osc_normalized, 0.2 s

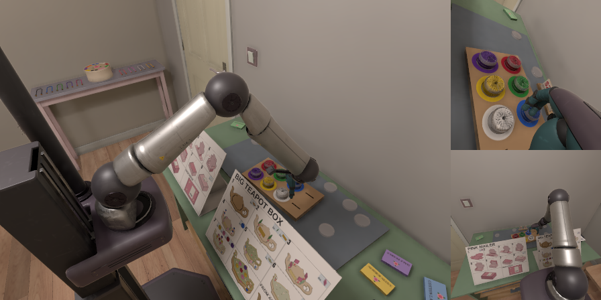R 614 -61 100, 0 0 -100, 62 79 0, 65, tips 15 7 125, 24 87 125, 6 87 125, -10 40 66, -21 39 59. Base. Camera 113 -509 816, 36 70 -62, 86 -50 -7

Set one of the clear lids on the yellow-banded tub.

[0.048, -0.300, -0.007, 0.000, 0.000, 0.000, -0.35, 0.000, 0.000, 0.000, 0.000, 0.000, 0.000, 0.000, 0.000, 0.000, 0.000, 0.000, 0.000, 0.000, 0.000, 0.000, 0.000, 0.000, 0.000]
